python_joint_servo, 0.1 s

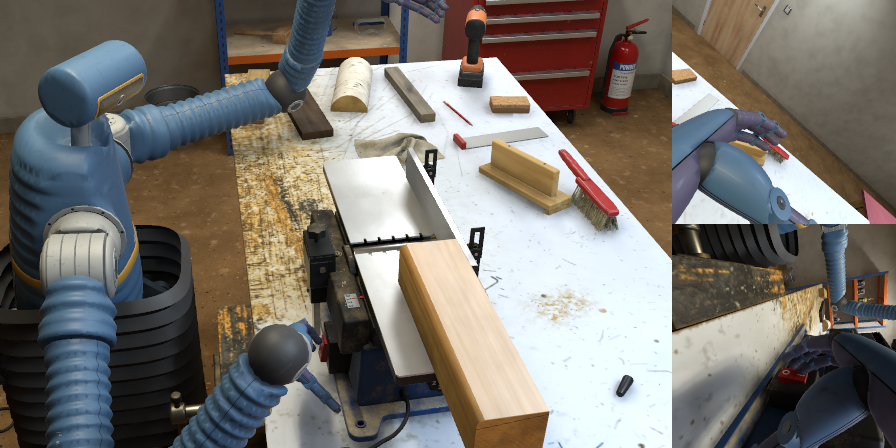R joints 5 58 44 125 118 -99 -77, 449 -519 68, 52 17 -84, -22 97 7, 116, tips 15 -27 139, 23 111 142, 6 111 142, -11 112 138. L joints 94 30 -30 105 55 -92 125, 758 114 484, 46 -86 -22, -80 -51 33, 116, tips 15 27 139, 23 -111 142, 6 -111 142, -11 -112 137. Torso joints 237. Camera 317 -1526 1037, 13 83 -55, 99 -16 0
right.servo_j([0.080, 1.017, 0.771, 2.182, 2.060, -1.723, -1.336])
right.gripper.move(0.116)
right.move_thumb(0.015, -0.027, 0.139)
right.move_index(0.023, 0.111, 0.142)
right.move_middle(0.006, 0.111, 0.142)
right.move_ring(-0.011, 0.112, 0.138)
left.servo_j([1.639, 0.529, -0.516, 1.828, 0.966, -1.604, 2.187])
left.gripper.move(0.116)
left.move_thumb(0.015, 0.027, 0.139)
left.move_index(0.023, -0.111, 0.142)
left.move_middle(0.006, -0.111, 0.142)
left.move_ring(-0.011, -0.112, 0.137)
torso.move(0.237)

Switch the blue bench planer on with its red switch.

right.servo_j([0.062, 1.000, 0.813, 2.209, 2.037, -1.720, -1.277])
right.move_ring(-0.026, 0.106, 0.139)
